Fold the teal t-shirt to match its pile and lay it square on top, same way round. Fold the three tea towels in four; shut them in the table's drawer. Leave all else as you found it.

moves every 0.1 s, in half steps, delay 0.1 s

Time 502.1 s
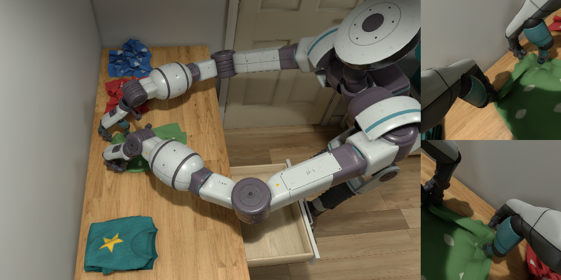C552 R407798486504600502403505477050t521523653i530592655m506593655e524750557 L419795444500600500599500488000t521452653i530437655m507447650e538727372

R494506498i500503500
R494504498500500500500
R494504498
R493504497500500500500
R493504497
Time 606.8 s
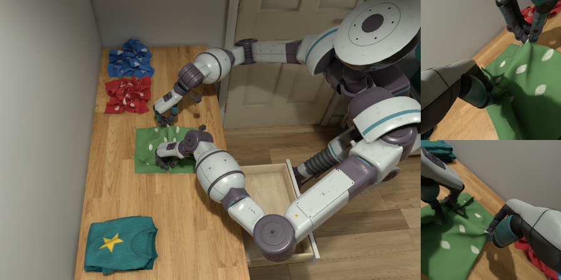C552 R462783496500600500405500468000t521552652i528569654m506553650e554759594 L467800453495600501598505482000t521457655i530436655m506436655e554735347

Lt505460483i498527488m501514493
Lt505461483
Li499525488
L500510497
hold
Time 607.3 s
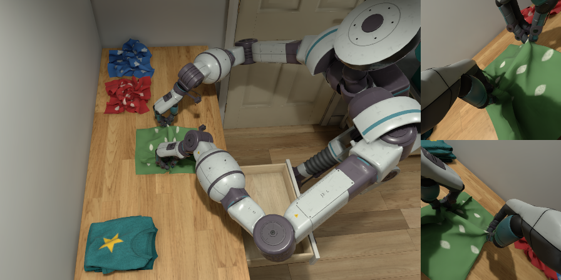C552 R461784496500600500405500468000t521552652i528569654m506553650e554759594 L467800453495600501598505482000t521455654i530438655m505440654e554735347

L500508497
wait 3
L500510497
hold
hold
L500508497
hold
hold
L500510497
hold
L500508497
hold
hold
L500510497
hold
hold
L498492499
L498484496500500497500
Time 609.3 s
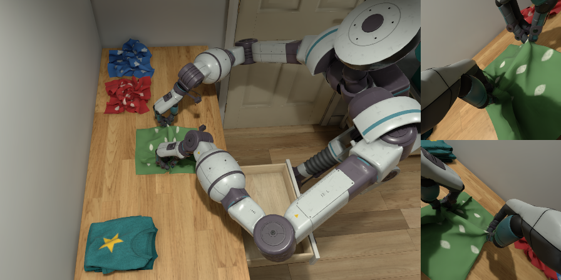C552 R462783496500600500405500468000t521552652i528569654m506553650e554759594 L467800453495600501598505482000t520455654i530438655m505440654e554735347

L497474495500500497500
L498472496500500497500
L498466499500500497500
L498468499
L498468499498500496500e492476501
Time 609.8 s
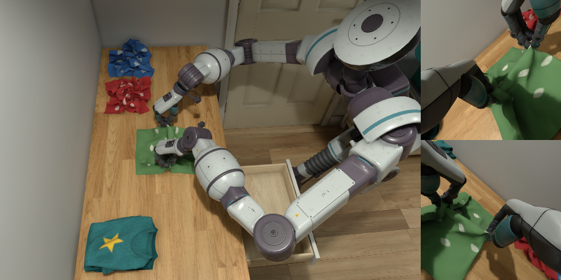C552 R461784496500600500405500468000t521552652i528569654m506553650e553759594 L466795452497600501598503482000t520455654i530438655m505440654e554732346

L500470497e493474499
L498468499500500497500e493476499
L498470499500500497500
L498480499
L500492500
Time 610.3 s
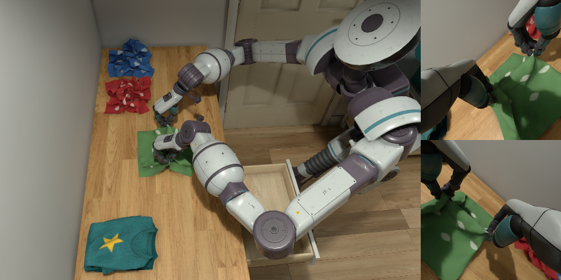C552 R461784496500600500405500468000t521552652i528569654m506553650e554759594 L466786451500600500598500482000t520455654i530438655m505440654e552727346

hold
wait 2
R500498500 L500498500
R500490500e502500494 L500490500e506518505
R498474499e504496488 L498474499e515532510
R498458499499500502500e507482485 L498458499499500502500e520530516
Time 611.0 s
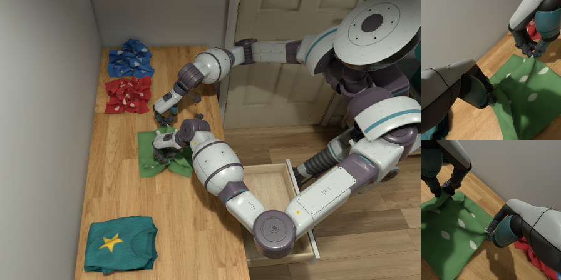C552 R461783496500600500405500468000t521552652i528569654m506553650e554759593 L466784451500600500598500482000t520455654i530438655m505440654e552727346

R498444499e507470485 L498446499e521514519
R500436500e504462485 L499436502e521504522
R498438499e504460485 L498438499e519494521
R499446502502500501500e508458491 L498446499499498502500e519484518
R498454499e510458490 L498454499e517476517
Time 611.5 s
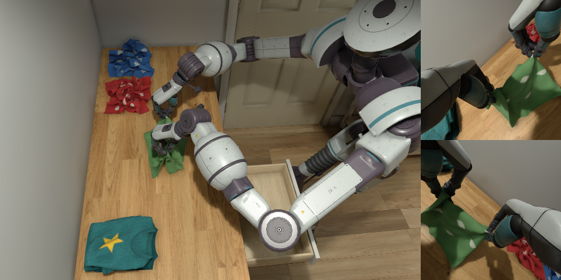C552 R461768496499600499405499468000t521552652i528569654m506553650e555752590 L466769451499600500598501482000t520455654i530438655m505440654e557730351

R500454500e512456492 L499454502500500503500e519474518
R500450500499500502500e510454490 L500450500e521472519
R499452502e513454490 L500452500e522470520
R500454500e514454488 L502454501e522468523
R501456498e516454487 L500456500e526470526
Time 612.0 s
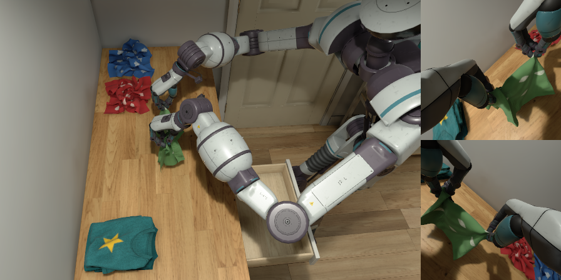C552 R460756496497600499405497468000t521552652i528569654m506553650e557740587 L465757451498600500598502483000t520455654i530438655m505440654e562723355

R503462500e517456485 L503462500e529474528
R502472501501500498500e521462484 L503472500e533480532
R503486503e525466482 L504488501500500497500e535484536
R504504501501500496500e521484484 L504506501e531506535
R504518501e513502490 L503518500500500497500e520520523
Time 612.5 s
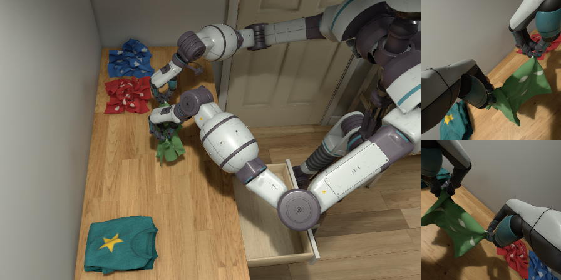C552 R461746496498600500405498468000t521552652i528569654m506553650e562730583 L466747451499600500598501482000t520455654i530438655m505440654e570717363

L502520501
hold
hold
hold
hold
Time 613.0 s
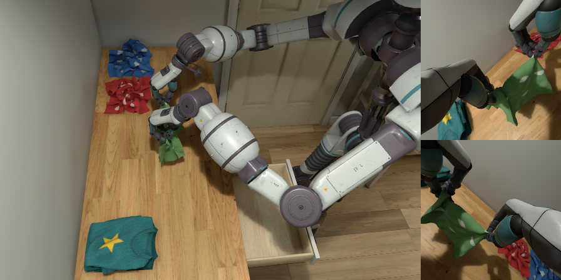C552 R461749496500600500405500468000t521552652i528569654m506553650e564730582 L466750451500600500598500482000t520455654i530438655m505440654e572719366

hold
L498496499
hold
R500498500
hold
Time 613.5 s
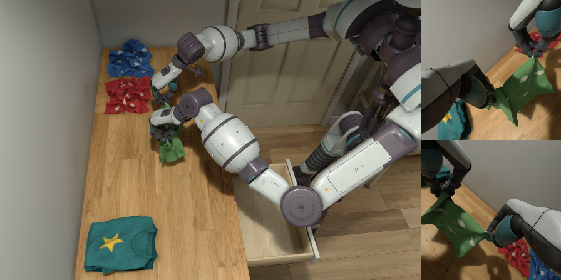C552 R461749496500600500405500468000t521552652i528569654m506553650e564730582 L466750451500600500598500482000t520455654i530438655m505440654e572720366

hold
hold
hold
hold
hold
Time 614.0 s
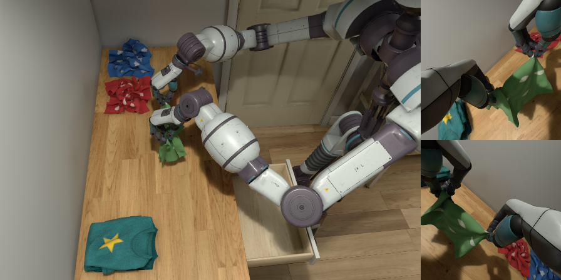C552 R461749496500600500405500468000t521552652i528569654m506553650e564730582 L466750451500600500598500482000t520455654i530438655m505440654e572720366

hold
hold
hold
hold
hold
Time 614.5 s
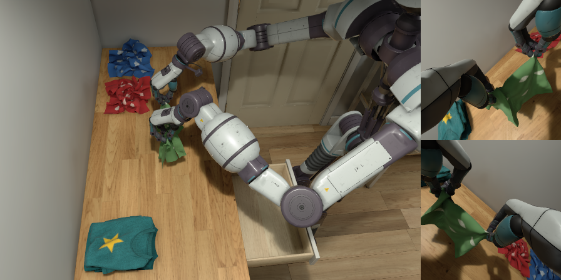C552 R461749496500600500405500468000t521552652i528569654m506553650e564730582 L466750451500600500598500482000t520455654i530438655m505440654e572720366

hold
hold
hold
hold
hold
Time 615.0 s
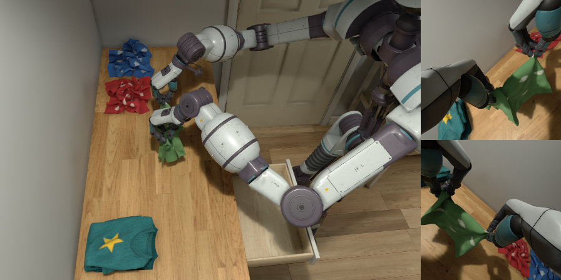C552 R461749496500600500405500468000t521552652i528569654m506553650e564730582 L466750451500600500598500482000t520455654i530438655m505440654e572720366

hold
hold
hold
hold
R508500471 L508498471
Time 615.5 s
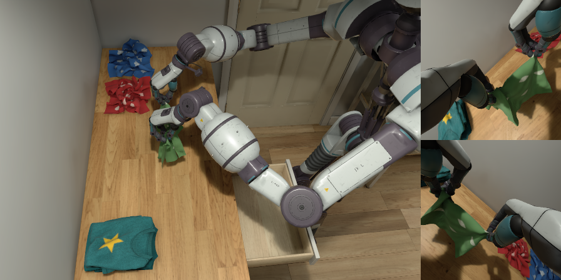C552 R461749496500600500405500468000t521552652i528569654m506553650e564730582 L466750451500600500598500482000t520455654i530438655m505440654e572720366

R514500442 L515498440
R520500421500498500500 L520500418
R518498420 L521500417
R519498425 L520500421501498498500
R518500427 L519500425
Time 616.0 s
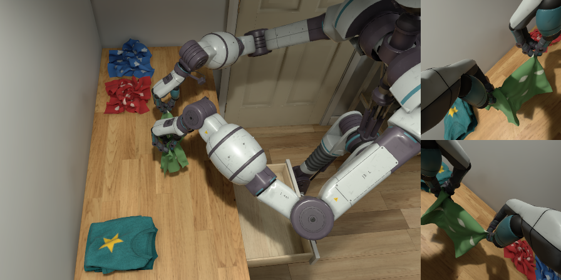C552 R465749482500600500406500467000t521552652i528569654m506553650e560733574 L470750437499600500598500483000t520455654i530438655m505440654e579720356

R518500430 L519500425e538490446
R518500427 L519498423e540488445
R519500425502498501500 L518498420e541488449
R519500423 L519500423e543490453
R518500427 L519500423e543490453
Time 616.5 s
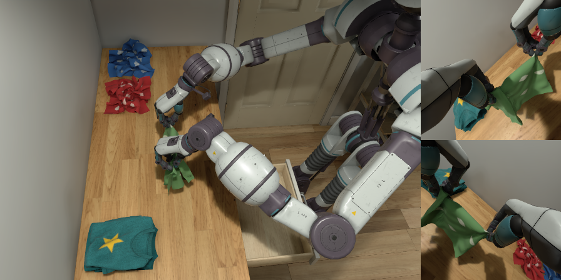C552 R469749464500600500406500467000t521552652i528569654m506553650e556736561 L474750418500600500599500483000t520455654i530438655m505440654e589718343

R518500427 L520500424e545490454
R522506425 L524506422e548490454
R524506419 L524504419
R527510419 L526510416
R528512420 L528512417
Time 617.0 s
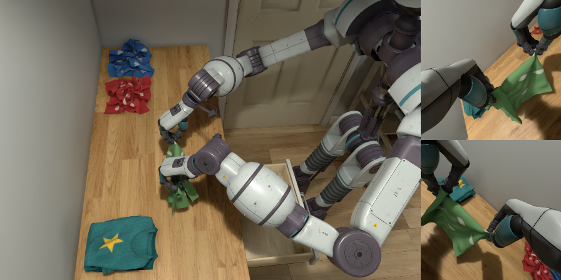C552 R474749445500600500406500466000t521552652i528569654m506553650e553738546 L480751398500600500599500483000t520455654i530438655m505440654e601715331

R527508419e492506443 L527510419
R527510419e494504441 L527508419
R527512419e498504439 L527512419
R527512419e499506438 L528510417
R527510419 L528510417
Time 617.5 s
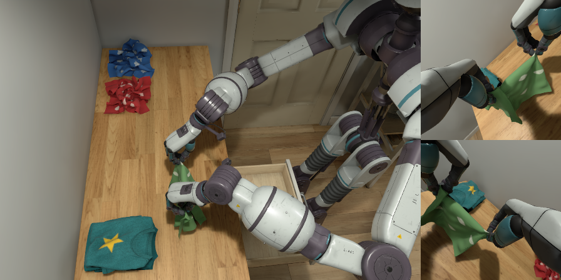C552 R481752426500600501406500466000t521552652i528569654m506553650e551740531 L486753379500600500599500483000t520455654i530438655m505440654e615712321

R529512426 L530514424
R536520455 L536518452
R547528486 L545528485
R555538508 L553538507
R554536510 L552534511
